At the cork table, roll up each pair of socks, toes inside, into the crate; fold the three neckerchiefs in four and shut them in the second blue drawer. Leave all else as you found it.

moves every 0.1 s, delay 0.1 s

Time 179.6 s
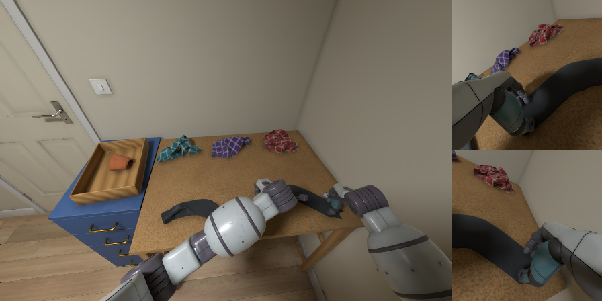C541 R614671354501600502548498588041t521527653i530589654m506589654e626636218 L541670362500600502516502401038t521471653i530413654m506412654e445644280 E494541

R500505500
R500504500 L500504500
Lt500501501
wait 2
Rt501499501 L500504501t500502501
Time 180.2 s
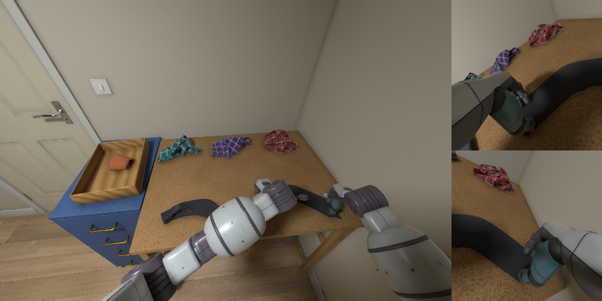C541 R614671354501600501548499588040t521528653i530589654m506589654e626636218 L541670362500600502516501401038t521470653i530412654m506412654e446644281 E494541

L500503501
Rt500502500i500497500m500497500 Lt500499500i500503500m500503500
R500503500t501506499i500496499 Lt500494499m500502500
Rt501514497i500491498m500495499 Lt501488497i500507498m500503499
Rt502518496i500489498m500495499 Lt501484497i500508498m500504499
Rt502522494i500487497m500493498 Lt502480495i500511497m500506498
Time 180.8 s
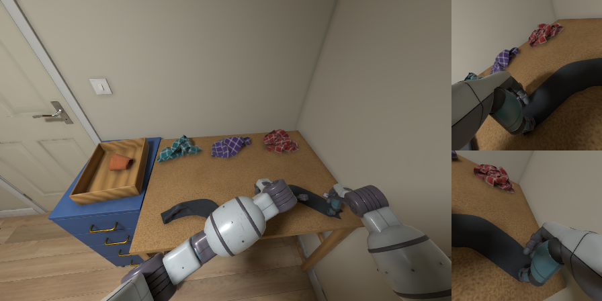C541 R614671354501600501548499588033t522531653i530585654m506586654e626636218 L541670361500600501516501401032t521468653i530415654m506414654e446644281 E494541

R500502501t501516496i500490498m500494499 L499502501501500500500t502484496i500510498m501506499
R500502500t500508498m500495499 L499502500t501490497m501505499
R500502500t499499501i500499500 L500502499t500498500i500503500m500503500
R500503500t499494503i500502502m500499501 L500503499t499504502i500499501m500501501
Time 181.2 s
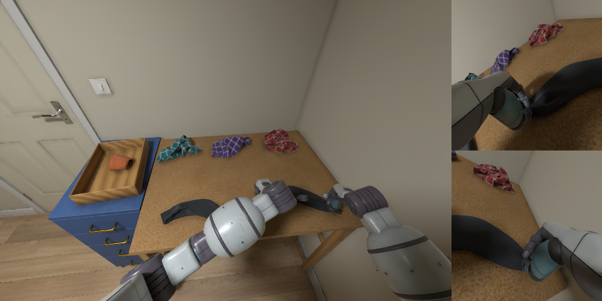C541 R614672354501600502548498588002t523552648i530572651m506579652e626636217 L541671361500600502516502401004t524448648i530427651m506421652e445645280 E494541

Rt499492503i500504502 L500503500t499507502i500498501
Rt499492503 Lt499507503i500497502
R500504500i500504502m500500501 Lt499507502m500500501
Rt500495502i500504502 L500504500t499505502i500497502
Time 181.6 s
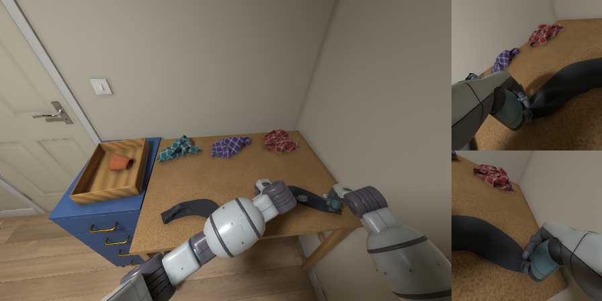C541 R614672354501600502548498588009t522546650i530573652m506578653e626636218 L541671362500600503516503401009t523453650i530426652m506421653e445645280 E494541

Rt500494502i500505502m500501501 Lt499507502i500496501
Ri500504502m500499501 Li500497501m500501501
R500504500t500498501i500502501m500501501 L500504501t499504502m500499501
Rt500503500i500499500m500499500 Lt500499500i500501500m499500500
Rt500506499i500498499m500498499 L500504500t500494498i500504499m500502499
R500504500t501511497i500494498m500496499 L500503500t501487495i500509497m500505498
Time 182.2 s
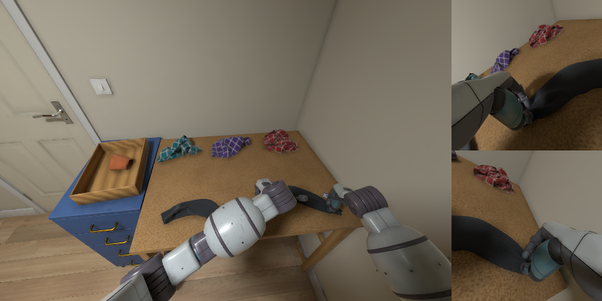C541 R614672354501600502548498588011t522544652i530573653m506578654e626636218 L541671362500600503516503401011t522455652i530425653m506422654e445645280 E494541

R500503500t502515495i500491497m500494498 Lt502483494i500512496m500506498
R500503500t502516494i500490497m500494498 Lt502485495i500511497
Rt502513495i500490497m500495498 L500503500i500510497m500503499
Rt502513495m500496499 Lt501487495m500503499
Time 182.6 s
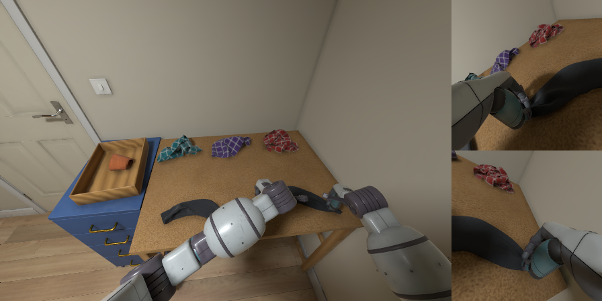C541 R614672354501600502548498588000t522552650i530570652m506573652e626636218 L541671361500600503516503401000t523448649i530429652m506427652e445645280 E494541

R500504500t501514495i499489496 Lt501486495i499512496
Rm500496499 Lm500502500
Rt501513495 Lt501486494m500502500
Rt502514494i500488496m501496499 Lt502485494i500513495
Rt502515494 Lm500502500
Rm500496499 Li500514495
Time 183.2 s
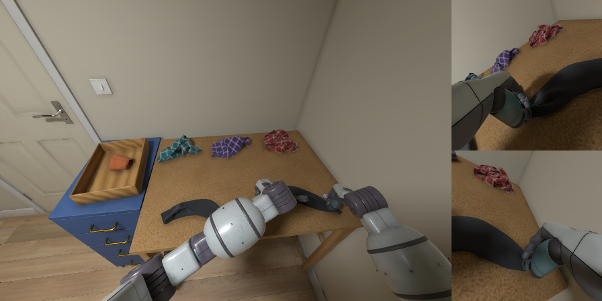C541 R614672354501600502548498588000t522553650i529570653m506571652e626636218 L541671362501600503516503401000t522447650i529428653m506430651e445645280 E494541

Ri500488496m500495499 Lt502484494
Rt502512495i499489496
Lm500502499
Rt503513495i499488495m500498499 Li500515495
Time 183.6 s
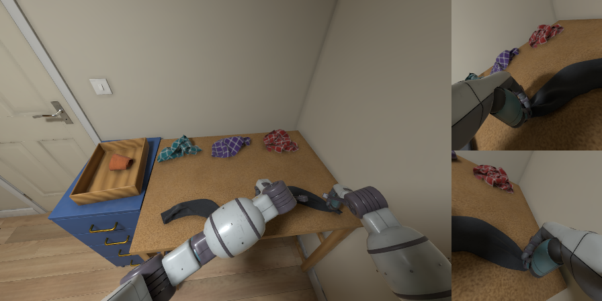C541 R614672354501600502548498588000t521556649i530568653m506567652e626636218 L541671362501600503516503401000t523447650i530428653m506431652e445645280 E494541

hold
Rm500498499
Lt501483493
Ri500487495
hold
R500503501 L501502501
R499496502 L502496503
R499487504 L503488505498500500500
R499476507498500501500t503514494m500498499 L503477508m501502500
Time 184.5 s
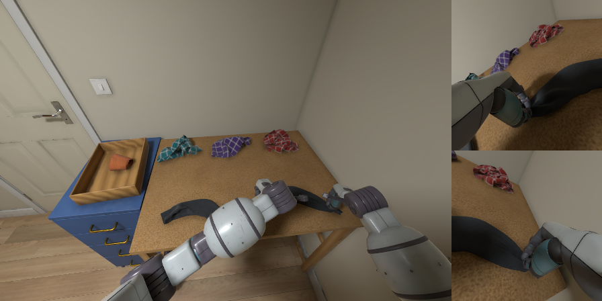C541 R614671354501600502548498588000t521557649i530568653m506566651e626636218 L541670362500600503516503401000t523447650i530429654m506432651e445645280 E494541

R498469509 L503471509498501501500i499515494
R497466511498499500500 L502469510e507487518
R496466511 L500468511t502483493i499516494e504485520
R495464514499499500500 L498465513499500500500e496479528
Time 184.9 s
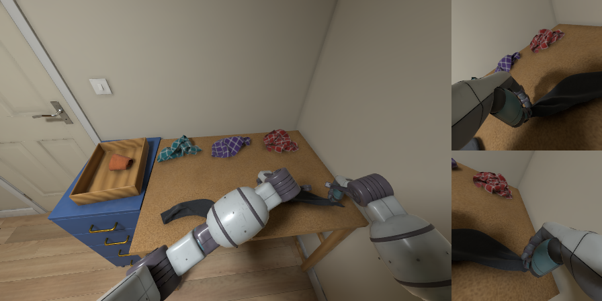C541 R613660357500600500548500588000t521557649i530568653m506566651e629634225 L542659365500600500515500401000t522447650i530429654m507432652e449641285 E494541

R495462516500498501500 L496463515e495475531
R493463517500497501500 L494463517e497478527
R492467515t503513495 L493468516e500483518
R490476510499498500500 L493476513e499489512
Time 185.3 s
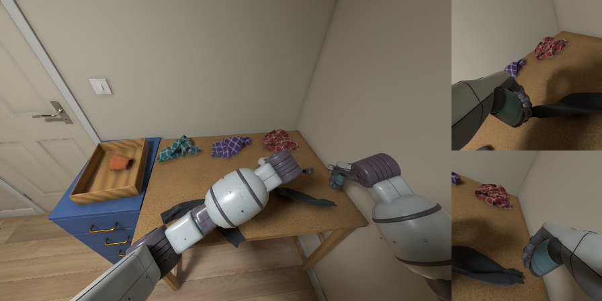C541 R611645363500600500545500589000t521557649i530568653m506566651e632630236 L541645370499600500515500401000t522447650i531429654m507432652e447632296 E494541

R491486505500498500500t501492504i499501501m500503503 L493485509
Rt501494504i499499501m500501503
hold
R501500500t501499501i500496500m500497501
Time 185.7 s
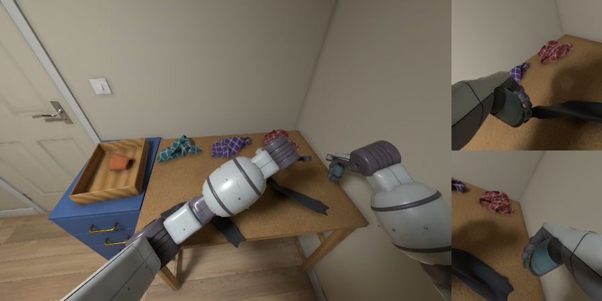C541 R608638366500600499543500590000t521552652i530569654m506568654e633629242 L538638374500600499515499401000t522447650i531429654m507432652e447629300 E494541

R500500500t501502500i500499500m500499500 L500500500
Rt501513496i500492497m500496498
Rt503522491i500486494m500494496
Rt503522491m500494497
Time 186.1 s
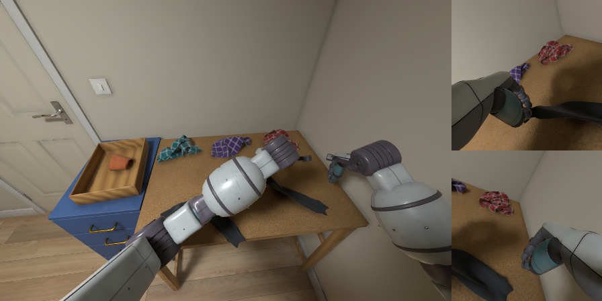C541 R608638366500600500543500590000t521552653i530567654m506565654e633629242 L538638374499600500515500401000t522447650i531429654m507432652e447629300 E494541

Rt502513495i499491497m500497499
R498502499500497500500t501504499i499496499m500500501 L498503499
R494503498500493500500t500499500i499500500m500502501 L495505499
R490504497500489500500t500497500i501500500m500502501 L491508498500501500500
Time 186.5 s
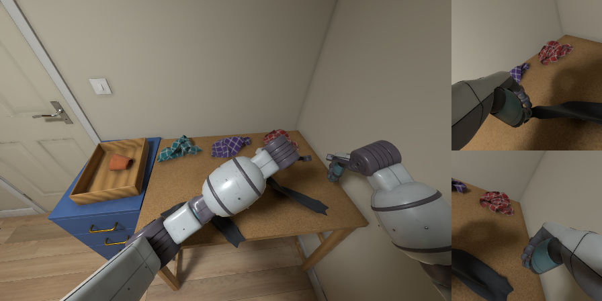C541 R608638366500600500542500591000t521555652i530567655m505564653e633629242 L538638374499600500515500401000t522447650i531429654m507432652e447629300 E494541

R487504497500486500500t500497500 L488509497
R486505497500485500500t500493500i500503500m500504501 L486511497500501500500
R485505496500484500500t500495500i500502500m500502500 L486511497500501500500
R485506496500484501500t500493500i499504500m500505500 L485511497500501500500
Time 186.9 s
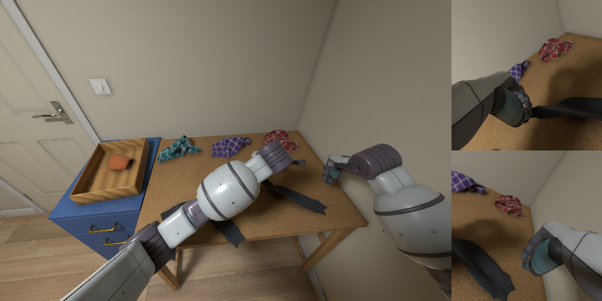C541 R603640365500600500525500597000t521550653i531568655m505566654e635627239 L534641373499600500514500401000t522447650i531429654m507432652e442631297 E494541

R484506497500484501500t500497500i500501500m500502500 L486510497
R485506497500484501500t501495500i500504500m500505500 L485510497500501500500
R485506497500484501500t501498500i500502500m500503500 L485509497
R485507497500484501500t501496501i499504500m500506500 L484509497500501500500
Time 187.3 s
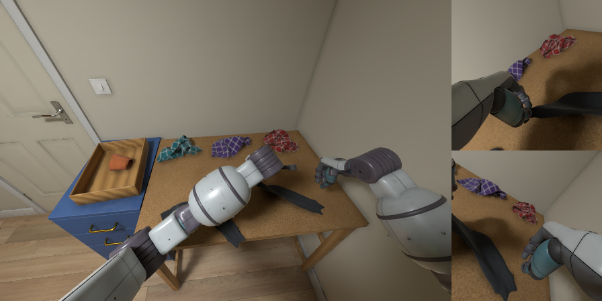C541 R596642363500600500502500600006t521544652i530571655m505570654e638624237 L528646372500600500513500401000t522447650i531429654m507432652e436634294 E494541

R485506497500483500500t500499501i499501500m500502500 L485509497500501500500e482503494
R485506497500484500500t500496501i500504500m500505500 L485509497
R485506497500484501500t500499500i500501500m500501500 L484508497500501500500
R484507497500484501500t500496500i500504500m500504500 L484507497
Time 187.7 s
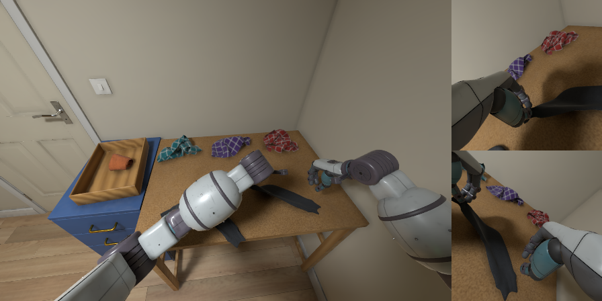C541 R590644362501600500479500598013t521541653i530574655m505575654e641621236 L521649371499600500511500401000t522447650i531429654m507432652e429635291 E494541

R485507497500484501500t500500499i500501500m501500500 L483507497500501500500
R487505498501484501500t500497500i500503500m500503500 L485507497499501500500
R488507498500484501500t500499500i500501500m500501500 L486508498499502500500
R490508499500483500500t500496500i500504500m500504500 L487508498
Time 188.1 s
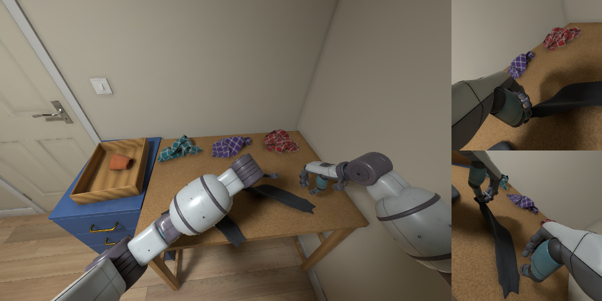C541 R584647361500600500458500591018t521539653i530577655m506577654e643619238 L515652370500600500510500400000t523447650i531429654m507432652e424637288 E494541

R505502502500501500500t500494500i500506500m500506500 L506501502500500501500 B500500500
hold
hold
L502503501
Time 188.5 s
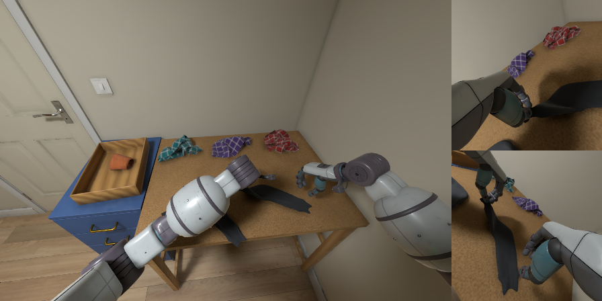C541 R583647360500600501454499589029t521533653i530583655m506583654e644619238 L515652370500600500509500400000t523447651i531429654m507432652e424637287 E494541

R504502501500500501500
R504502501
Re493508500
R504502501500500500500e487514500
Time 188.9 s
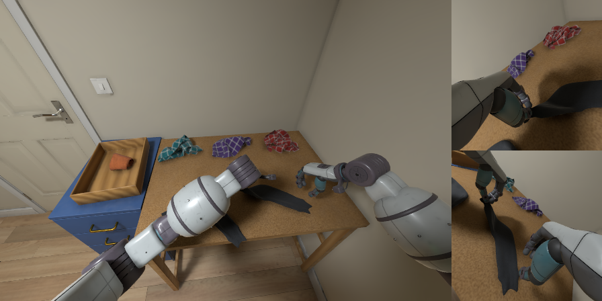C541 R583648360500600500454500589031t521532653i530584655m506584654e644619238 L514653370500600500509500400000t523447651i531429654m507432652e424637287 E494541

Re485516500
hold
hold
hold
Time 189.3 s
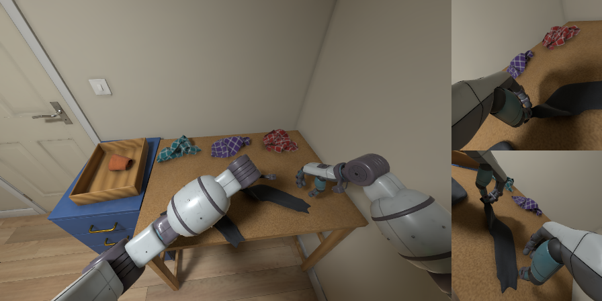C541 R582649360499600500454499589031t521532653i530584655m506584654e637624237 L514653370499600500509500400000t523447651i531429654m507432652e422637287 E494541

hold
hold
hold
hold
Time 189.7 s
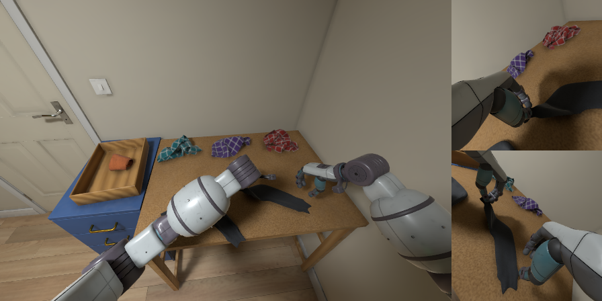C541 R582648360500600500454500589031t521532653i530584655m506584654e638624237 L514653370499600500509500400000t523447650i531429654m507432652e422637287 E494541

Re495506500
Re484517500
Re474526500
Re469528501
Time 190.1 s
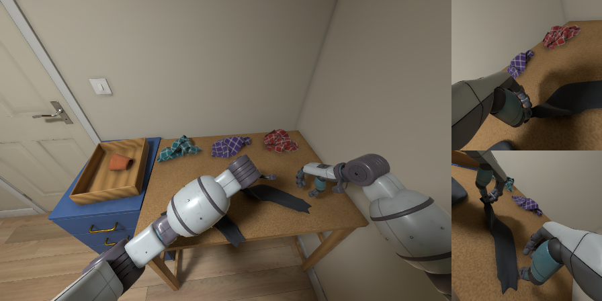C541 R582648360500600500454499589031t521532653i530584655m506584654e635627237 L514653370499600500509500400000t523447651i531429654m507432652e422637287 E494541

Re467527502
Re467526504
Re466524505 L500500500
Re466523506
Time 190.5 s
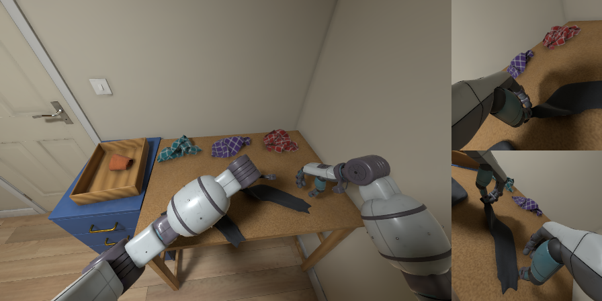C541 R582648361499600501454499589032t521532653i530584655m506584654e622638238 L514653370499600500509500400000t523447651i531429654m507432652e422637287 E494541

Re465521507
Re465520507
Re464518509
Re464517509
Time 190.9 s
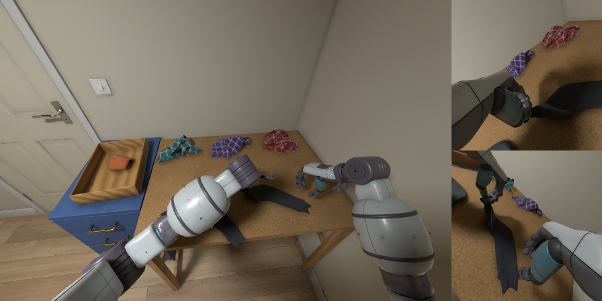C541 R582648360499600501454499589032t521532653i530584655m506584654e608647240 L514653370499600500509500400000t523447651i531429654m507432652e422637287 E494541

Re473512507
hold
hold
hold
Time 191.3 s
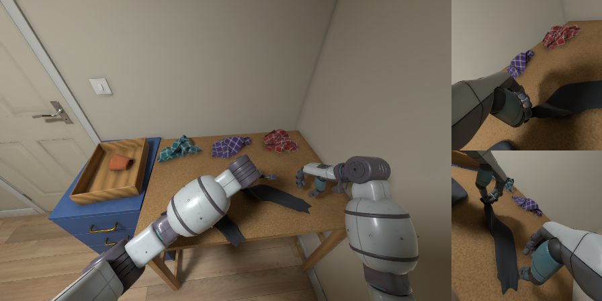C541 R582648360499600501454499589032t521532653i530584655m506584654e597652243 L514653370499600500509500400000t523447650i531429654m507432652e422637287 E494541

hold
hold
R499501499500496500500t500498500i500502500m500502500
R499501498500492500500i500501500m500501500
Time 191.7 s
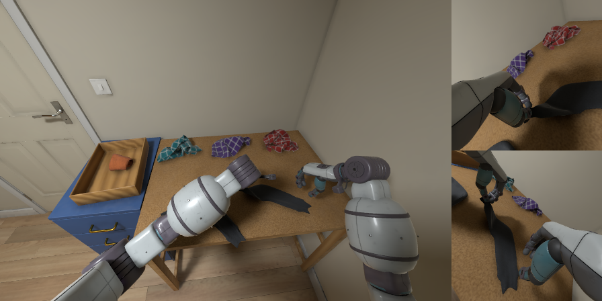C541 R582648360500600501454499589032t521532653i530584655m506584654e597652243 L514653370499600500509500400000t523447651i531429654m507432652e422637287 E494541

R499503497500489500500t500495500i500505500m500504500
R498505497500486501500t501498500i500501500m500501500
R498508498500485501500t501496500i500504500m500504500
R498510498500485501500t500499500i500501500m500501500
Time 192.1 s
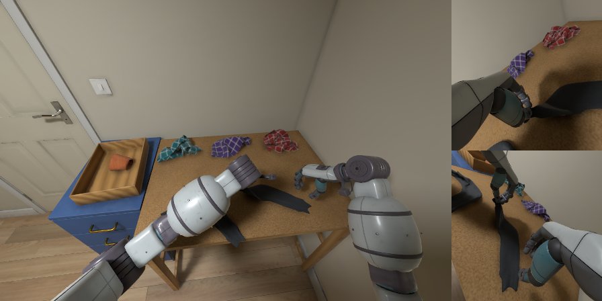C541 R581650359499600501440499580038t521529653i530587655m506587654e601650243 L514653370499600500509500400000t523447651i531429654m507432652e422637287 E494541

R498512498500485500500t500496500i500504500m500504500e507496502
R498514498500484500500t500498500i500501500m500501500e506497503
R499515499500484501500t500497500i500503500m500503500
R500516499500485501500i500501500m500501500
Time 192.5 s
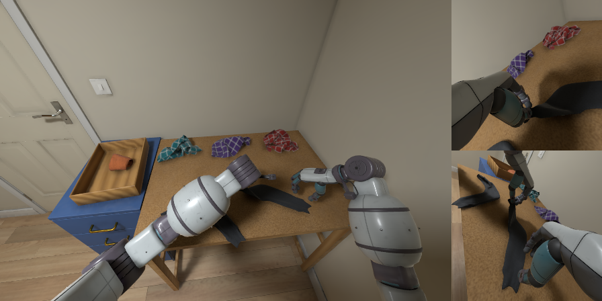C541 R581655359499600501424499564044t521526653i530590655m506590654e605649244 L514653370499600500509500400000t523447650i531429654m507432652e422637287 E494541

R500516499500485501500t500497500i500502500m500503500
R500518499500486500500t500498500
R500521500500490500500
R500523500500495500500i500501500
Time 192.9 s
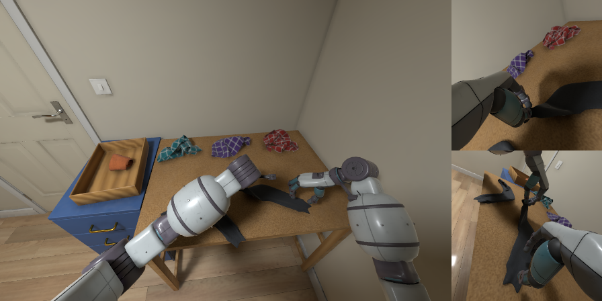C541 R580662358498600501412498548049t521523653i530592655m506593654e608647245 L514653370499600500509500400000t523447651i531429654m507432652e422637287 E494541

R499521500
R500515500
R500508500500500500500
hold
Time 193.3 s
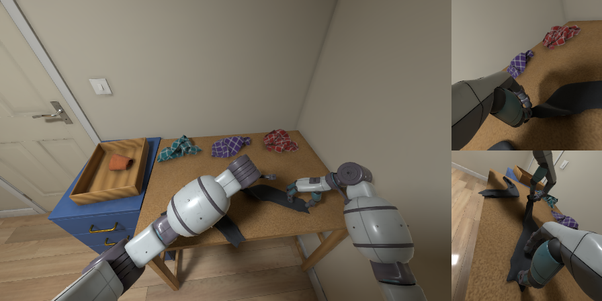C541 R580669358498600501411498545049t521523653i530593655m506593654e608647244 L514653370499600500509500400000t523447650i531429654m507432652e422637287 E494541

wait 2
R500501500
R500502500
R500503500
R500503500
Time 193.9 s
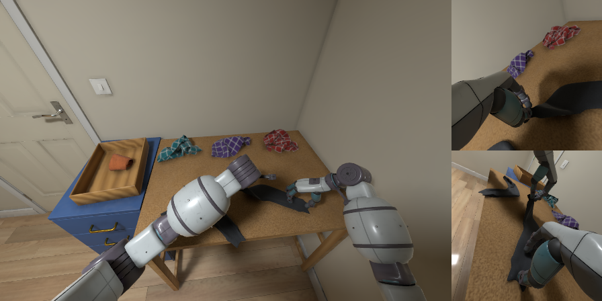C541 R580670358498600501411498545049t521523653i530593655m506593654e607647243 L514653370499600500509500400000t523447651i531429654m507432652e422637287 E494541

R500504500
R500504500
R500504500
hold
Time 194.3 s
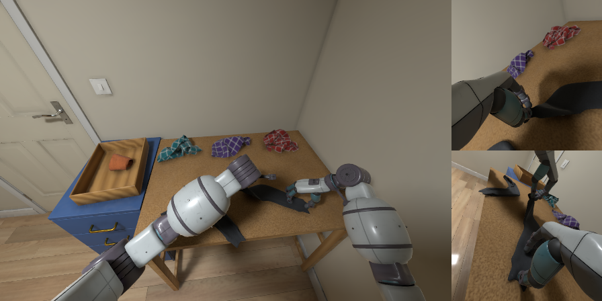C541 R580671358498600501411498545049t521523653i530593655m506593654e607647243 L514653370499600500509500400000t523447651i531429654m507432652e422637287 E494541

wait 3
Rt501500501
R500503500t500503500i500497500m500497500
Rt501506500i500495500m500498500
Rt501514497i500490498m500495499
Rt502519497i500488498m500494499
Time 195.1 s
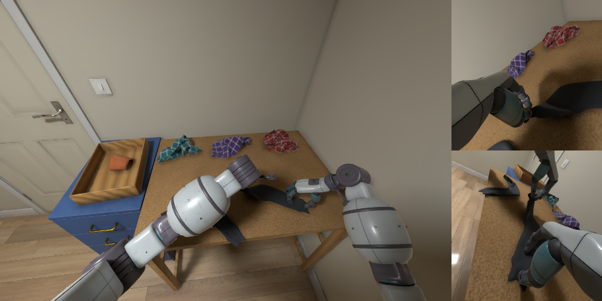C541 R580671358499600501411498545047t521524653i530592655m506592654e607647243 L514653370499600500509500400000t523447651i531429654m507432652e422637287 E494541

R499503500t502524494i500485496m500492498
Rt501516497m500493499
R499502500t501513497i499490498m500493499
R499502501t500505500m500494500
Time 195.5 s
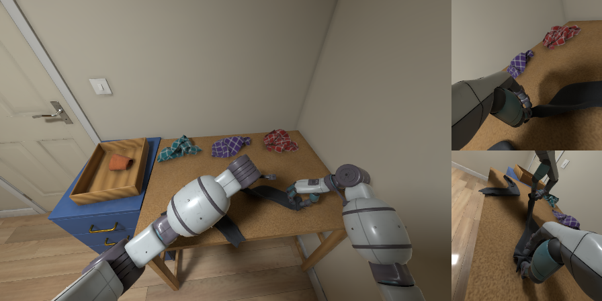C541 R580672358498600501411498545013t523547649i530577651m506584653e607647243 L514653370499600500509500400000t523447651i531429654m507432652e422637287 E494541

Rt500501500
R500503500t499496502i500500501
Rt499494502i501501502m500499501
Rt499493503i501503502
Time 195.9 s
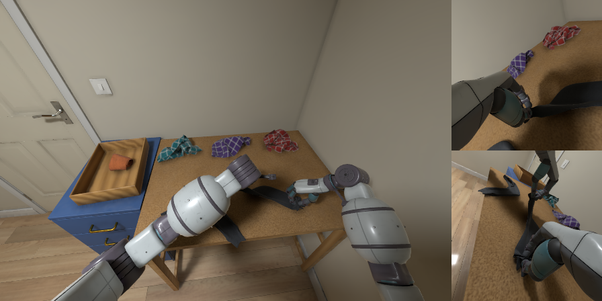C541 R580672359498600501411498545006t523549649i529573651m506579652e607647243 L514653370499600500509500400000t523447651i531429654m507432652e422637287 E494541

Rt499494502
Rt499494502m500499501
Rm500500501
R500504500t500493502i500505502
Ri500504502m500499501
R500504500t500497501i500503501m500501501
R500504500t500502500i500501500m500499500
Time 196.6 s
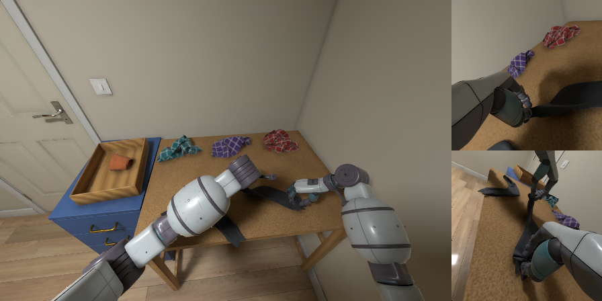C541 R579671359498600501411498545013t522543652i530575653m506578654e607647244 L514653370499600500509500400000t523447650i531429654m507432652e422637287 E494541

Rt500505499i500498499
R500503501t501511497i500495498m500497499
R499503501t502518494i499489497m501494498
Rt502518494i499489497m501493498
R499502500
R499503500t502515495i500490497m500496499
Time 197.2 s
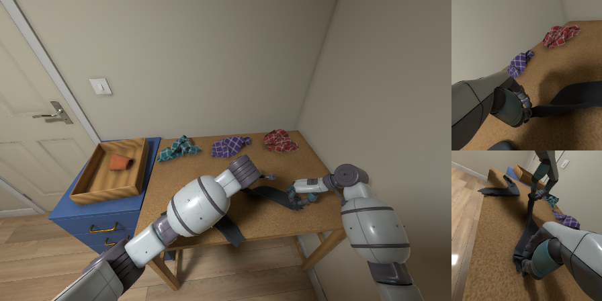C541 R579672359498600501411498545001t522551650i529571652m506574652e607647244 L514653370499600500509500400000t523447651i531429654m507432652e422637287 E494541

R499503501t502515494i500489496m500496499
Rt502516494m500496499
Ri500488496m500495499
hold
Rt502517494
R499504500
Rt501518493i499487495m500496498
hold
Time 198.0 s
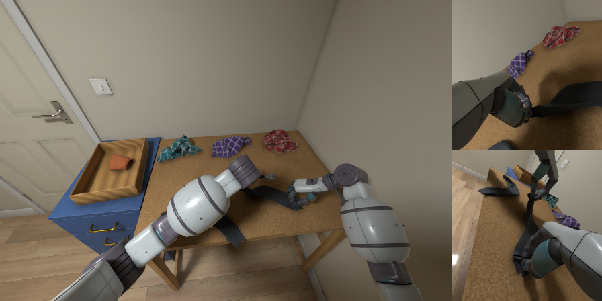C541 R579672359498600501411498545000t523551651i530570653m506571653e607648244 L514653370499600500509500400000t523447651i531429654m507432652e422637287 E494541

hold
R499496501t502518493 L500498502
R498488502 L499496504500499499500
R496478504500500499500m500496499 L498492505
R494472504i500486495 L497491505
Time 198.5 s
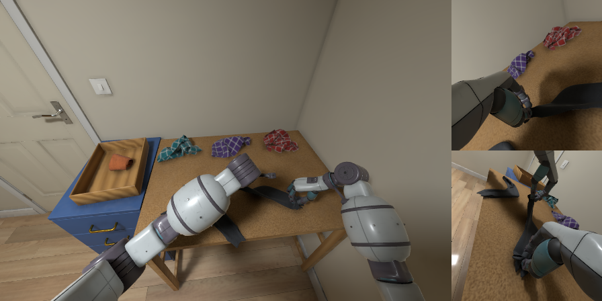C541 R578668359498600501411498545000t522551651i529571653m506571652e607647244 L513651370500600500510500400000t523447651i531429654m507432652e422637287 E494541

R493470503499500498500m500495499 L496489504500499500500
R492471501499501499500t502518493e500496513 L495489504
R491469501500502500500e498498513 L492487504
R488468501500504500500t502519492i499485495e497499512 L488485504
